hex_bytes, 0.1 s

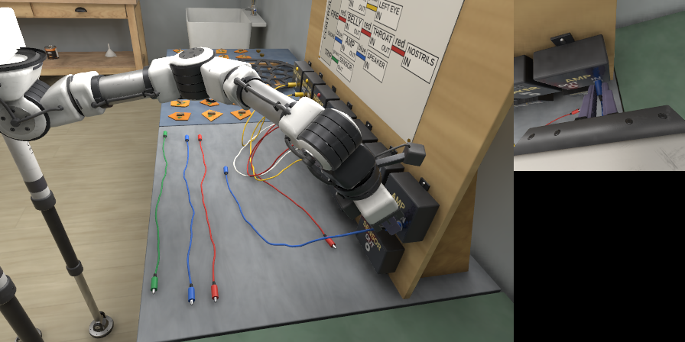R 245 394 413, 62 78 12, 19 0 -98, 11. Base. Camera 574, 3 58 81, 100 -5 0

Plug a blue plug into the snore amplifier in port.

7F28017F48027F8800CCC800800800
